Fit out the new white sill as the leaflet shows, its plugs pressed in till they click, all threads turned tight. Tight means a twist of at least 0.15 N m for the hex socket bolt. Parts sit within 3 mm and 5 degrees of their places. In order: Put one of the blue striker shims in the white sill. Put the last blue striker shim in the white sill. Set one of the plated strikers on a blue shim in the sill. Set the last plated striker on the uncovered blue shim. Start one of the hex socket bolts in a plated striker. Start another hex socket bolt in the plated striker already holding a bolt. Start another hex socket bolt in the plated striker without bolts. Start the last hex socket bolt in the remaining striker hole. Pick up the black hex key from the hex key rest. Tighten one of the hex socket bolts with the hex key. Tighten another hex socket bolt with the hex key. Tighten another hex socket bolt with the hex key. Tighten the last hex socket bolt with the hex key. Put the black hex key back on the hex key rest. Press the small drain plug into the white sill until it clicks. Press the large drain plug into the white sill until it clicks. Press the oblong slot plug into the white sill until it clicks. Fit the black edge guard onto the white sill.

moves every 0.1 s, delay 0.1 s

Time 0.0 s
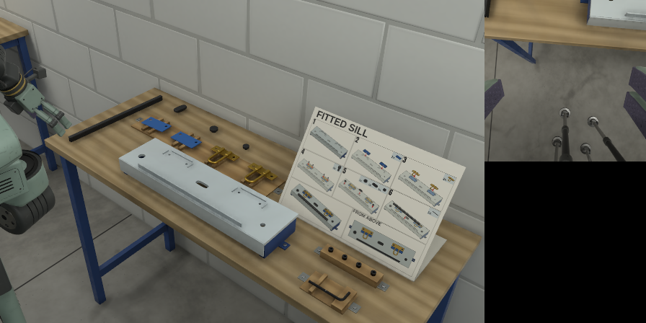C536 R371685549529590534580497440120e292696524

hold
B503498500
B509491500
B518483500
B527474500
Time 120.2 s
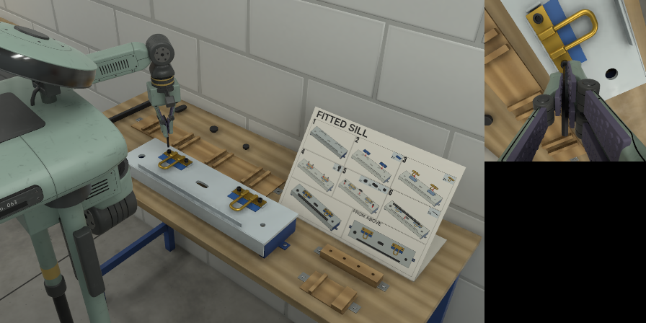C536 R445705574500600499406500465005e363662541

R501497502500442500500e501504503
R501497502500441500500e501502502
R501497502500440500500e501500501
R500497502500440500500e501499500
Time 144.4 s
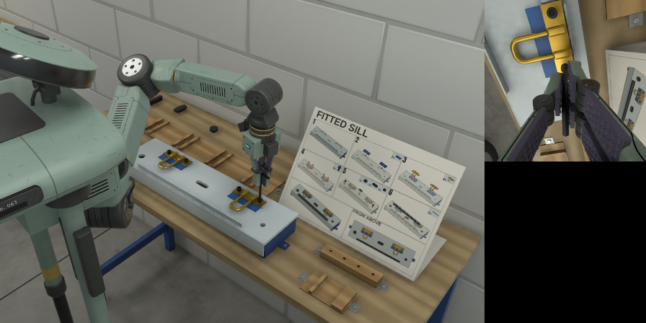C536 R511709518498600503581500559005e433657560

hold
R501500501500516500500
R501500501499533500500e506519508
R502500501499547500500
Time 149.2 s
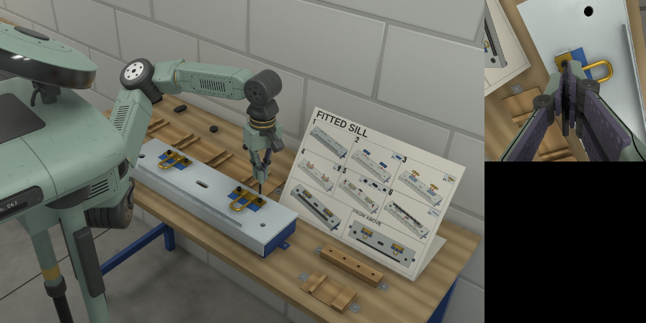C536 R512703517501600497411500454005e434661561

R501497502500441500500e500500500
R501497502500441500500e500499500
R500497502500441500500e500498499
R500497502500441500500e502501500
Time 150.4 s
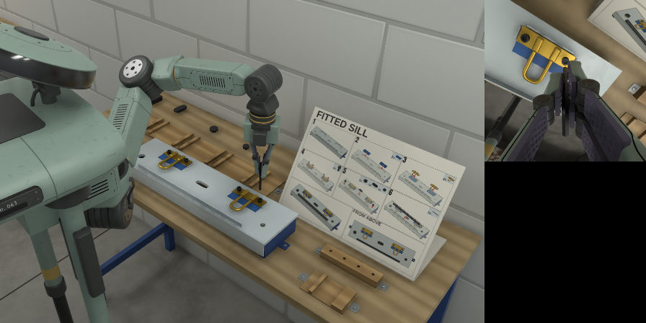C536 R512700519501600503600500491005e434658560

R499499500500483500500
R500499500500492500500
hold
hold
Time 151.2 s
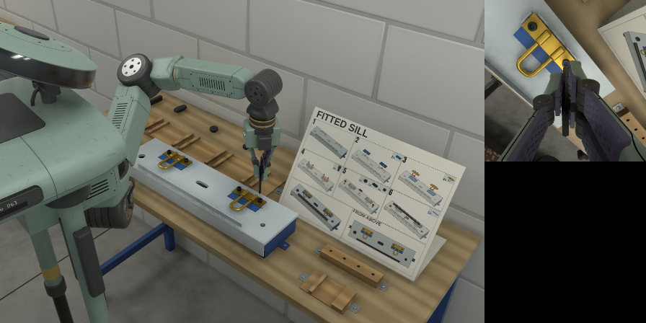C536 R511704519500600503599500514005e433656560

R500515500
R500511499
R500505500
hold
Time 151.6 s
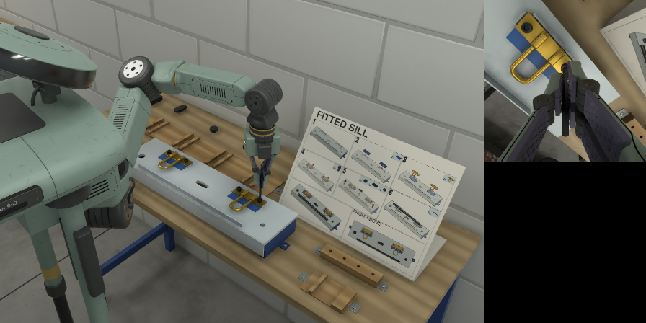C536 R512709519500600503599500513005e433659561

hold
R500500500500515500500
R501500499501531500500
R502500499501546500500e509522508
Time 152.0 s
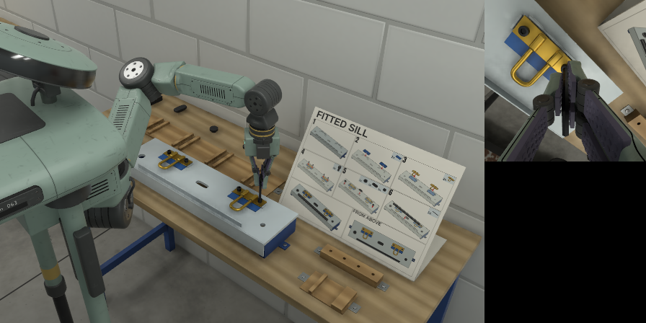C536 R512709519500600503600500506005e434660561

R502500499500553500500
R502500499499557500500
R501500498499558500500e502512504
R501500498500559500500e500508503
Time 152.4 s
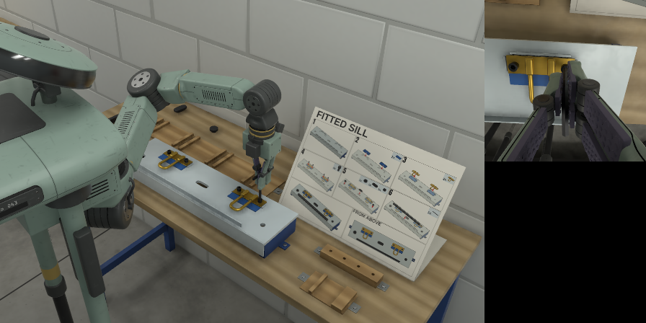C536 R513709518503600503572500431005e437669564

R501500498500559500500e499502501
R500500498500560500500e500501500
R500500498500558500500e499502501
R499500498500559500500e500503501
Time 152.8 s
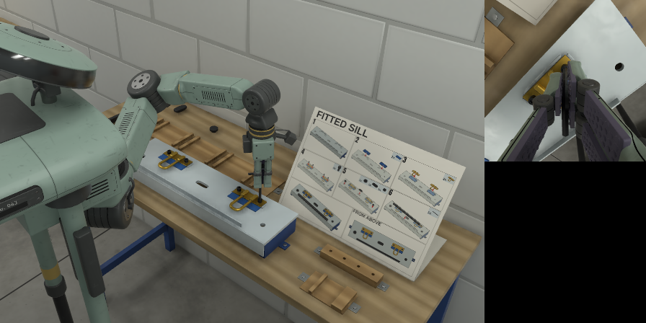C536 R513709518504600500507500400005e437671565

R499500498499560500500e501504501
R498500498499558500500e498499500
R498500498500558500500e502501500
R498500498500559500500e501498499
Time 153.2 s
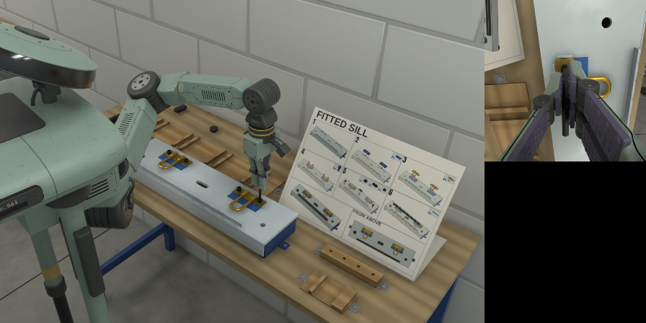C536 R512709517503600497423500436005e437672565

R498500499500559501500e502500500
R498501500500559500500e501498499
R497501500500558500500e501497499
R498500501500558500500e501497499
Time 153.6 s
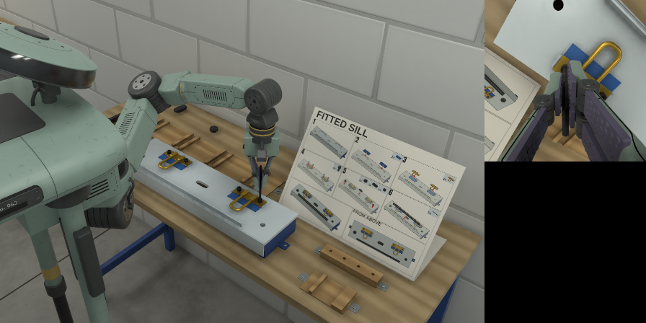C536 R512709517500600496401500515005e437671565

R498501501500559500500e501495498
R498501501500560500500e501496498
R498501501500559500500e502499499
R499501502500560500500e501497499
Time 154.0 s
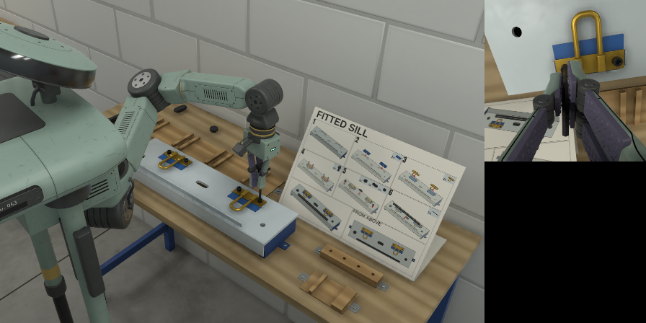C536 R511709517498600498436500577005e437670564

R499501502500558500500e502501500
R500501502500551500500
R500501501500544501500
R500501501500530501500
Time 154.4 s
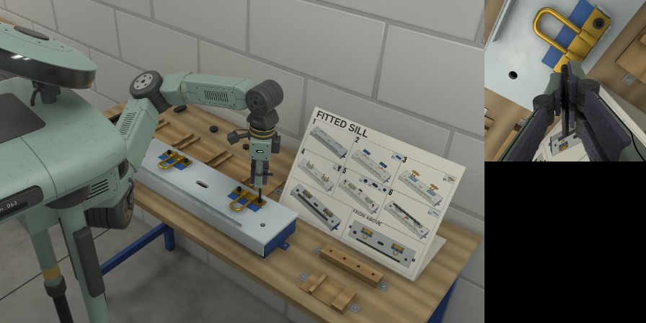C536 R511710518497600501520500598005e439671565

R500500500499518500500
R500496500499509500500
R500492500500500500500
R500492499500485500500e496487497
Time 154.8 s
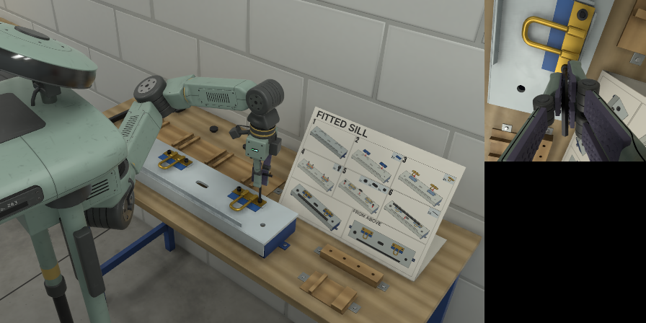C536 R511709518496600501542501591005e441675565

R500495499500469500500
R500497499500455500500
R500498498500447500500
R500497498500442500500e490481495
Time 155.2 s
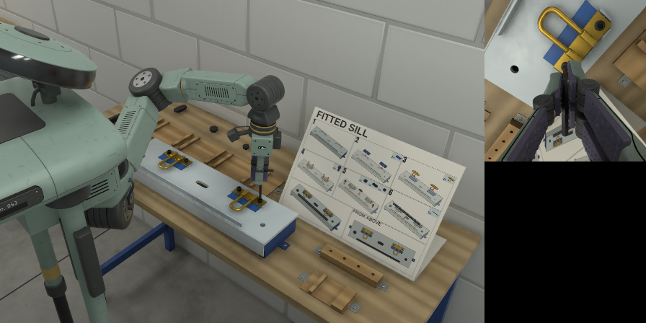C536 R511707518496600500494500600005e439668564

R501497498500442500500
R501497499500441500500e493488496
R501497498500441500500e494491497
R502497499500440500500e497498499
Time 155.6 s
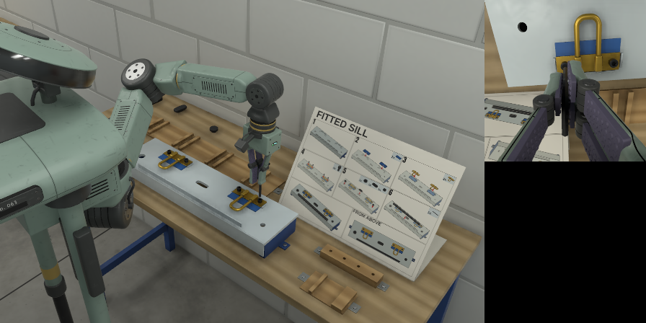C536 R511706517498600497422500563005e435661562

R502497499500441500500e499501500
R502497500500441500500e498501501
R502497501500441500500e499500500
R502497501500441500500e500502501
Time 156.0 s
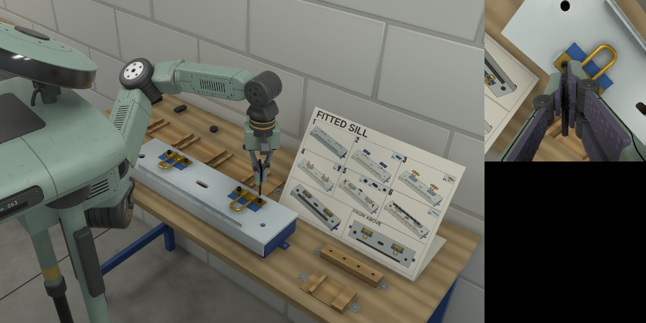C536 R512704517501600497401500483005e434660561

R502497501500442500500e500501500
R502497501500442500500e499497499
R501497502500442500500e501500500
R501497502500441500500e499496499
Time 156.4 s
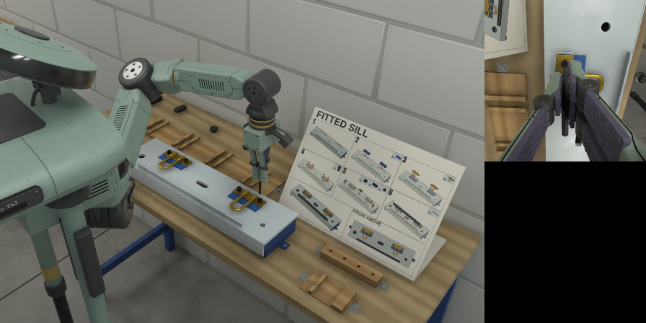C536 R513703517503600498446500416005e433660561

R501498502500441500500e500496498
R500497502500441500500e501499499
R499497502500441500500e502500499
R499497502500440500500e502497498
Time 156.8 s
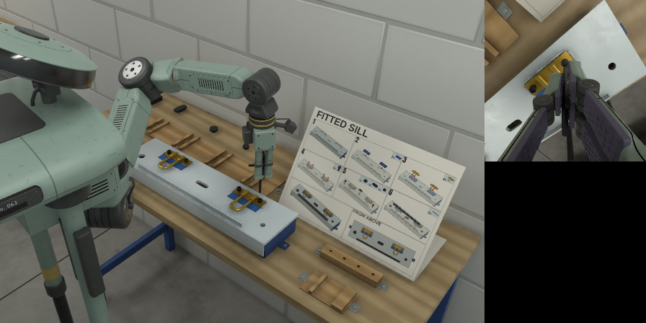C536 R513702518504600501528500404005e433659561

R499497502500442501500e501494497
R498497502500441500500e503499499
R498497501500442500500e501497498
R498497500500448500500e502499499
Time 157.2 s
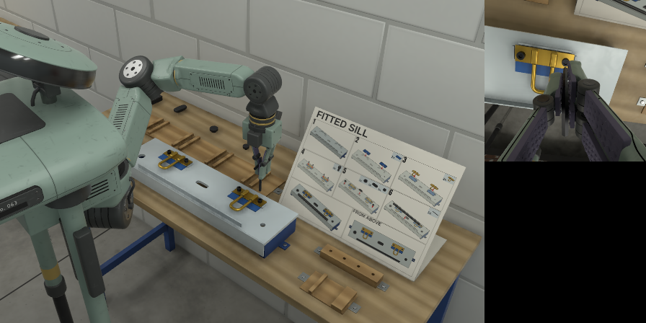C536 R512701519502600503590500457005e434658560

R499497500500457500500
R499499500500470500500e499494497
R499499500500482500500e501501501
hold
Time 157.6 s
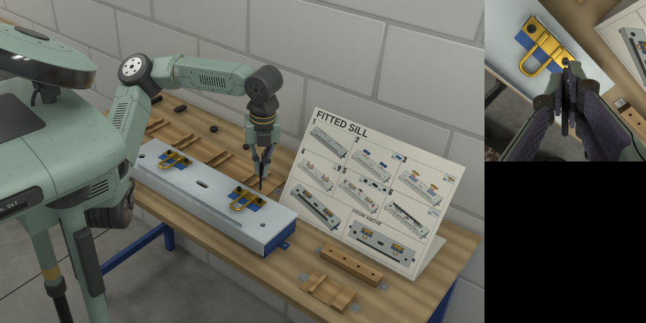C536 R512700519500600504599500510005e434656559

R500500500500498500500
hold
R500500500
R500501500
R500508500
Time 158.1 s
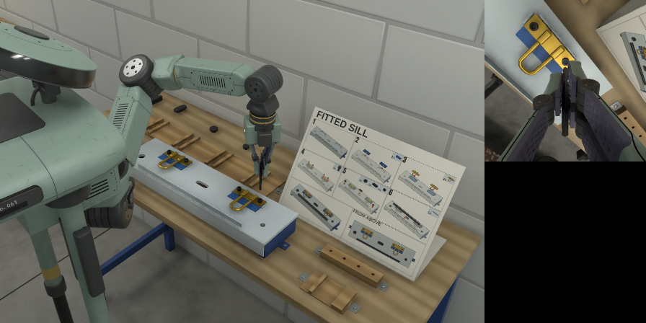C536 R512700519500600504599500514005e434657560

R500515501
R500518501
R500517500
R500515500
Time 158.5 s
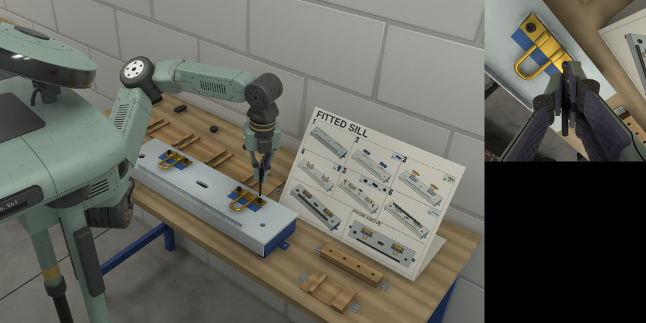C536 R511706519499600504599500514005e434659561

R500511500
R500506500
hold
hold
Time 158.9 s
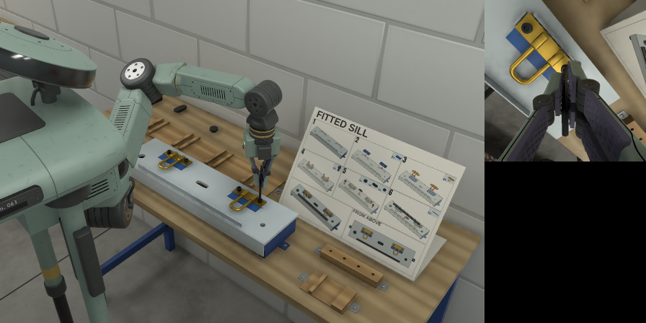C536 R512710519500600504599500514005e434661562

R501500500500516500500
R501500499501532500500e507516505
R502500499501546500500
R502500499500554500500
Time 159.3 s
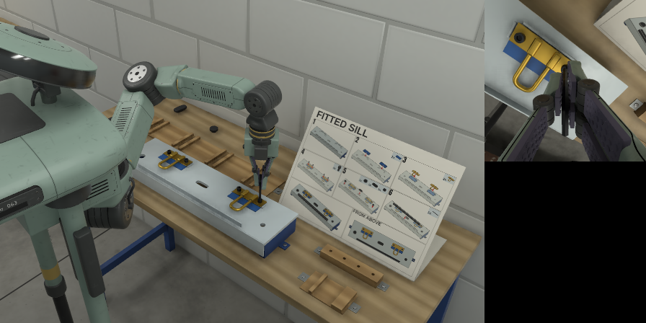C536 R512710519501600505599500484005e435663562

R502500499500557500500e501515506
R501500499500559500500e500511504
R501500498500558500500e497504502
R501500498500560500500e498505502
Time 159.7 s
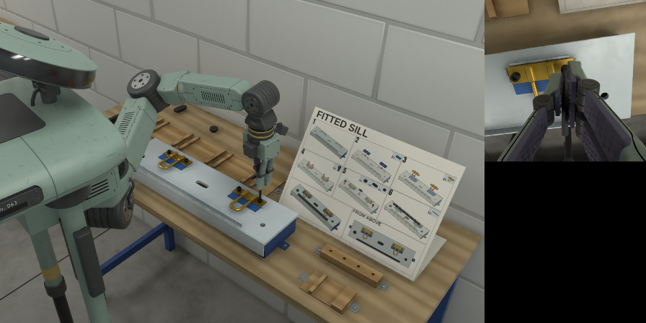C536 R513710518504600503556500417005e437670565

R500500498500559500500e496500501
R500500498499559500500e500506502
R499500498500558500500e499502501
R499500498500559500500e502502500
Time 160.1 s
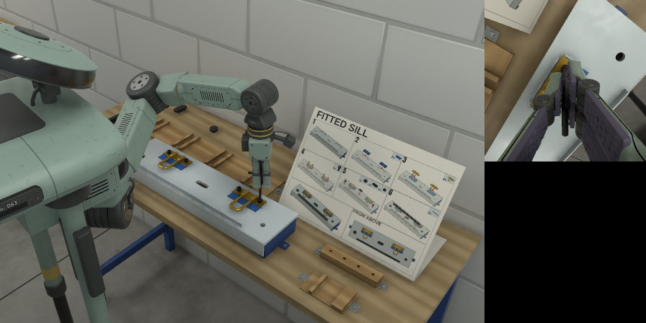C536 R513710517505600498475500403005e436672565

R499500498500559500500e500500500
R498500499500560500500e501498499
R498500499500559500500e503501500
R498500499500558500500e502498499
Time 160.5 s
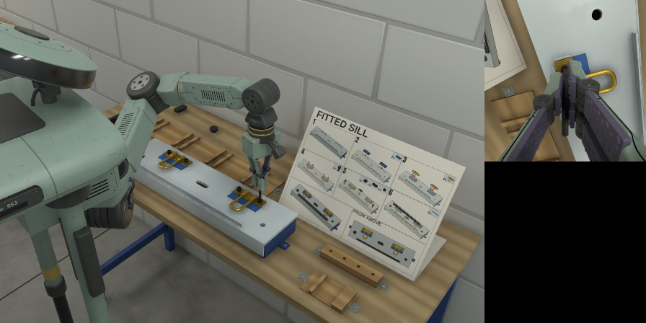C536 R512710517503600495411500454005e436672565

R498500500500559500500e502493497
R498500500500559500500e503496498
R498500501500558500500e503496498
R498500501500559500500e504500499
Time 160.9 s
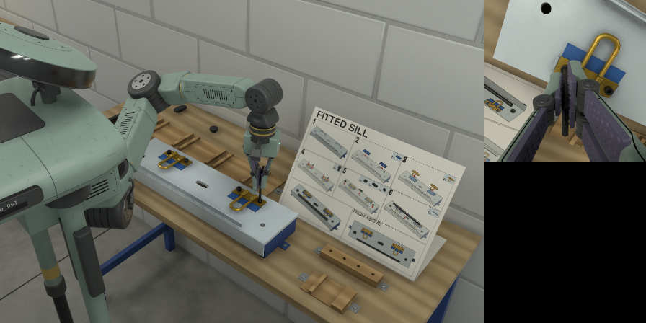C536 R511710517498600495406500535005e437671565

R498500501500559500500e502495498
R499500501500560500500e503497499
R499500502500559500500e502497499
R499500502500558500500
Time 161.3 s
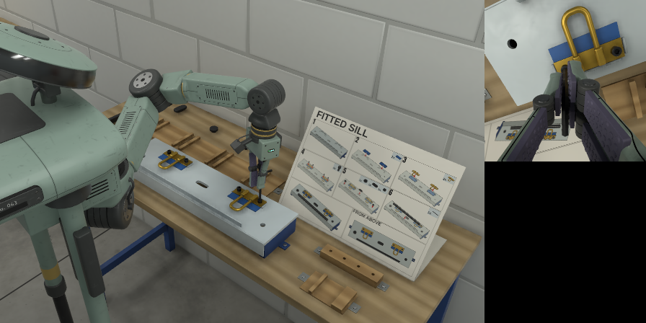C536 R511710517495600498464500593005e438670564

R500500502500552500500e508512502
R500500501500545500500e501500500
R500500501500530500500e497494499
R500500500500518500500
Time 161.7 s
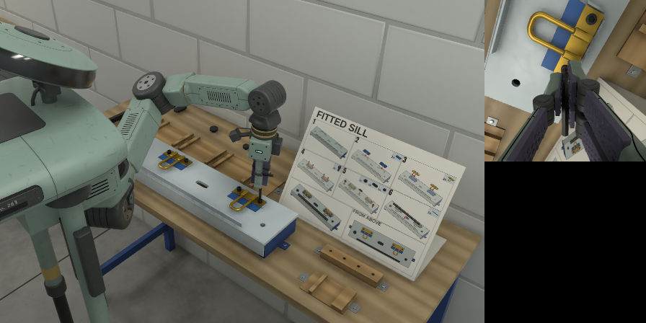C536 R511710518495600501532500595005e440672564

R500496500500508500500
R500492500500500500500
R500492499500485500500
R500495499500470500500e493484496
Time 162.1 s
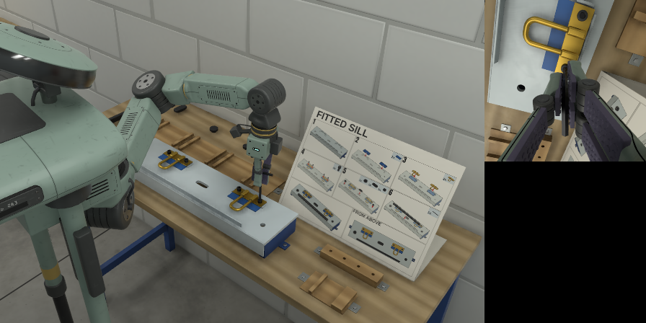C536 R511708518495600502539500592005e440671564

R500498499500456500500e491484496
R500497499500447500500
R500497498500442500500
R501497498500441500500e491487496
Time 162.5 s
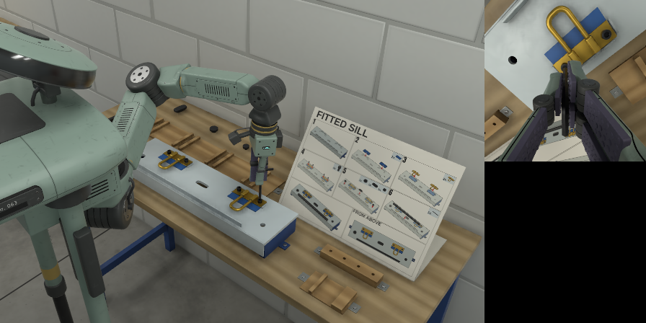C536 R511707517495600499474500597005e437664562

R501497498500441500500e494495499
R502497499499442500500e496502502
R502497499500441500500e497504503
R502498500500441500500e497503502
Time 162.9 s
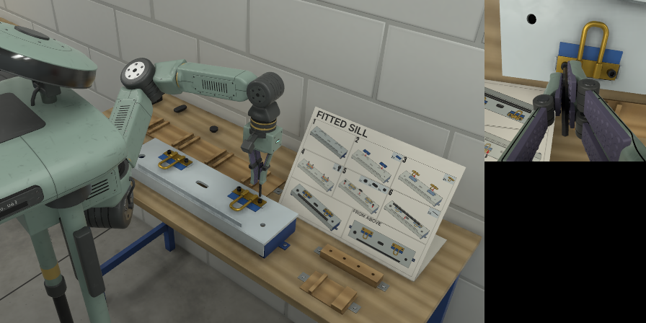C536 R511705517498600495411500545005e434660561

R502497500500441500500e496500500
R502497500500442500500e498502501
R502497500500441500500e499502501
R502497501500441500500e499499500
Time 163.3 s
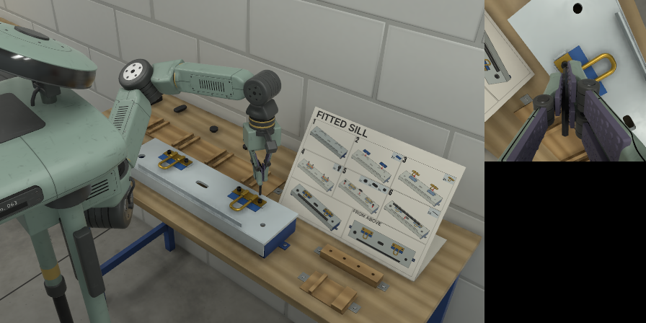C536 R512704517501600495404500473005e433661562

R501497502500442500500e500501500
R501497502500441500500e499496498
R501497501500441501500e499494497
R500497502500441501500e502497498
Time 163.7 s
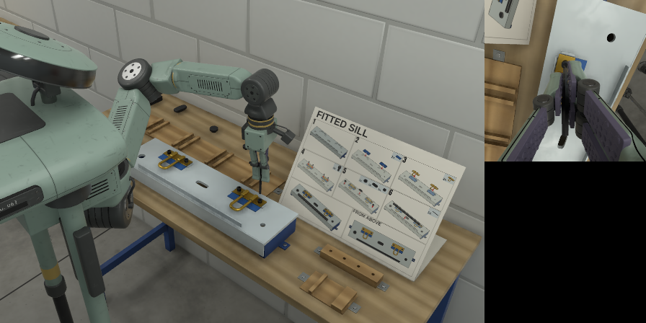C536 R513703517505600498465500406005e433661562

R500497502500441500500e503500499
R500497502500441500500e501496498
R499497502500441500500e502496498
R498497502500441500500e502494497
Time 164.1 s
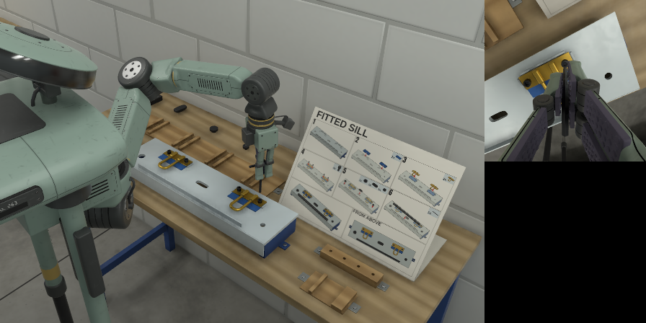C536 R513702518504600502547500412005e433659561

R498498501500441500500e503495497
R498497501500441501500e504495497
R499497500500448501500e506500499
R499498501500456500500e504500499
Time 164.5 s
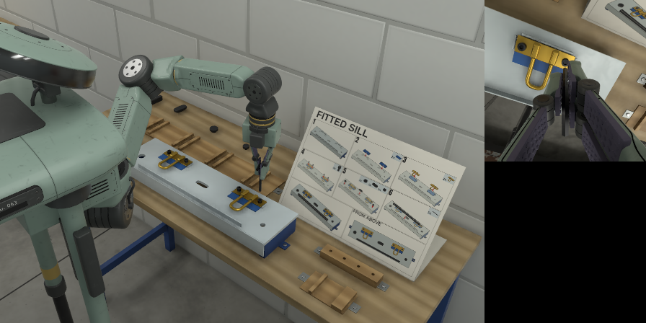C536 R512701519501600505597500475005e434658560

R499499500500470500500
R499499500500482500500
R500499500500492500500
R500500500
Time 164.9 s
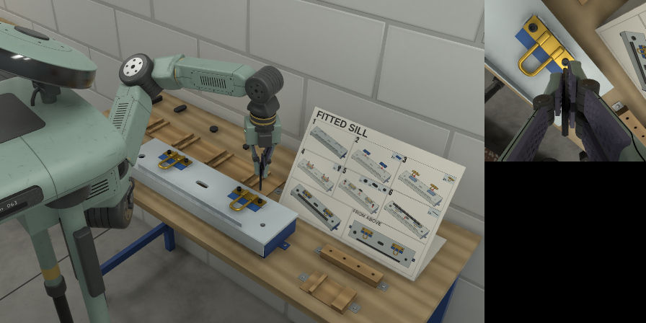C536 R512700519499600505599500513005e435656559

hold
hold
R500507500
R500515501
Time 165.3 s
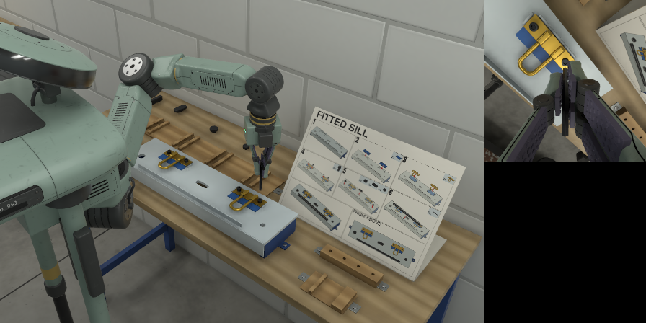C536 R512700519499600505599500515005e434656559

R500519501
R500518500
R500515500
R500510500
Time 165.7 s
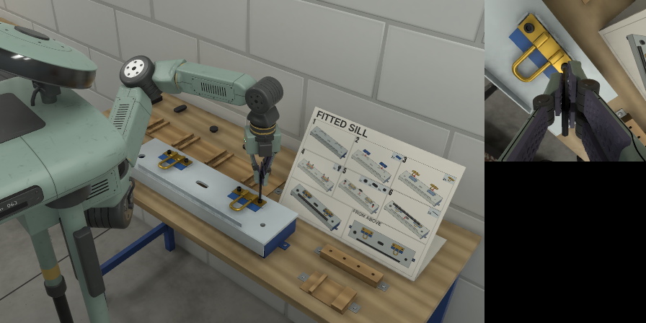C536 R512708519499600505599500514005e434658560

R499505500
hold
R500500500
hold
R500500500500503500500
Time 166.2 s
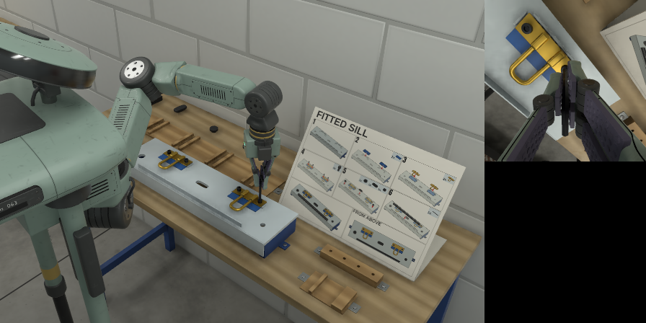C536 R512710519499600505599500514005e434659561

R500500500501514500500e504510504
R501500499501528500500
R502500499501542500500
R502500499500549500500
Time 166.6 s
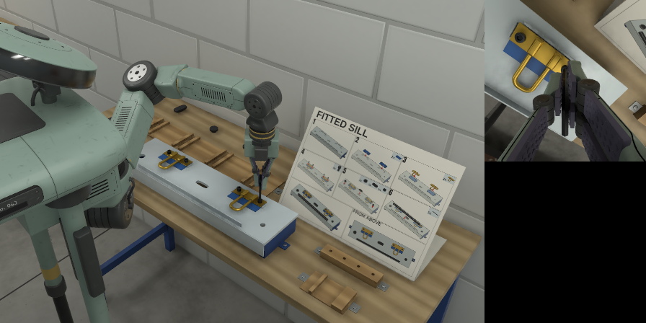C536 R512710519501600506600500494005e435663562

R502500499499553500500
R501500499499554500500e500512504
R501500498499553500500
R500500498500554500500e495501501
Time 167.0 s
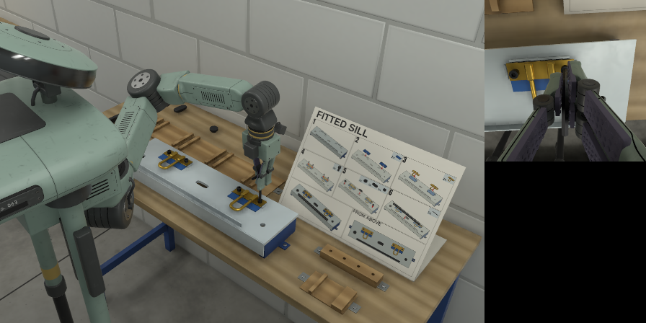C536 R513710518505600504563500423005e437670565

R500500498500554500500
R500500498500553500500e497503502
R500500498500550500500e499502501
R500500499500545500500e500503501
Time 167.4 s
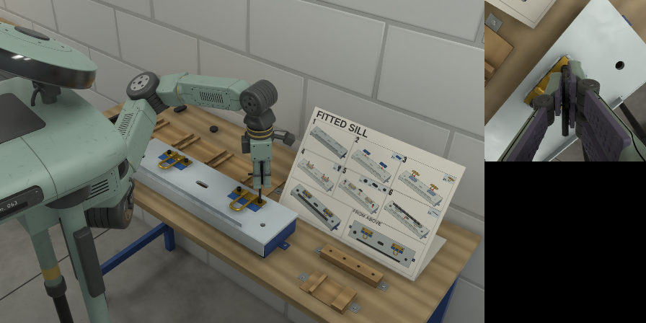C536 R513710517506600500493500400005e436672566

R500500499500540500500e498499500
R500500499500535500500
R499500499500529500500e501504501
R499500499500526500500e500499500
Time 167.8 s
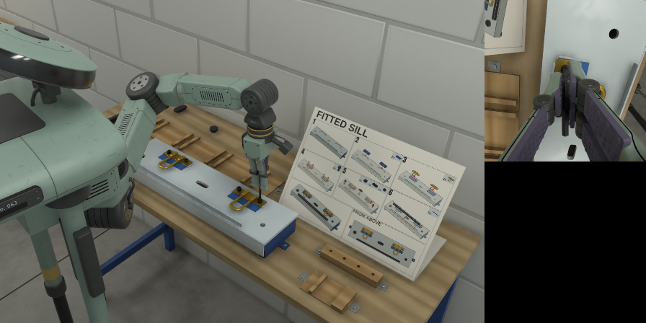C536 R513710517505600497441500419005e436673566

R499500500500524500500e497494499
R499500500500524500500
R499500500500524500500
R499500500500524500500e502499499
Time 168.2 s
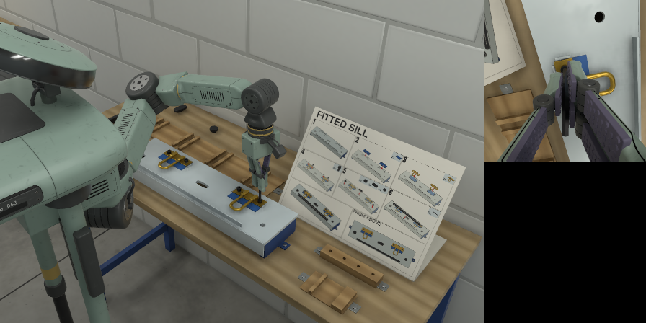C536 R512710517504600495417500444005e436672566

R499500500500524500500e498490497
R500500500500496500500e501501500
Re503508502
hold
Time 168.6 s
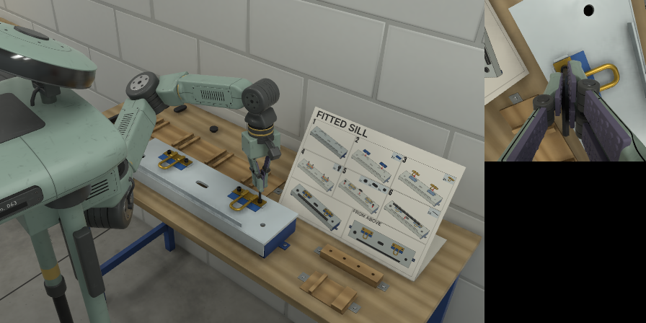C536 R512710517503600495412501453005e436672566

hold
hold
R499500500500510500500e496492498
R499500500500520500500e496491498
R499500500500522500500
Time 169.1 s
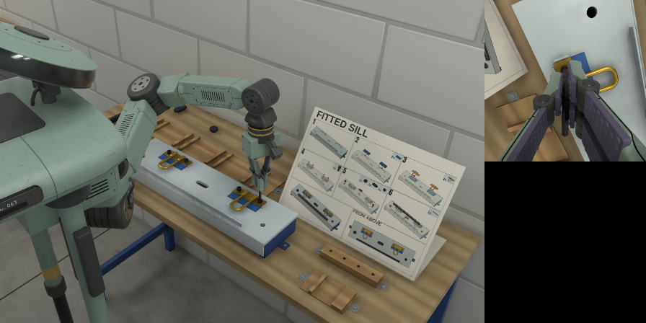C536 R512710517503600495410500457005e436673566

R499500500500517500500
R499500500500510501500
hold
hold
